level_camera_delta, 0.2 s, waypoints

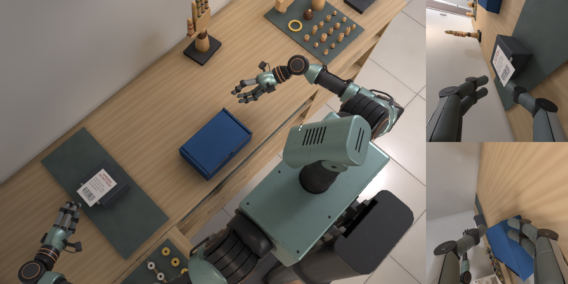R 84 1291 699, -86 46 -23, 47 88 4, 36, tips 0 -27 145, 12 26 146, -12 26 146. L -445 1259 268, 24 42 88, -11 91 -41, 30, tips 0 24 145, 12 -23 147, -12 -23 147. Base. Camera 1402, -1 93 37, 100 1 0

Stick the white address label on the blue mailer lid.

R500500500500500500501t500499500i500501500m500501500 L499522510500500500501t500500500i500501500m500501500 B500500500
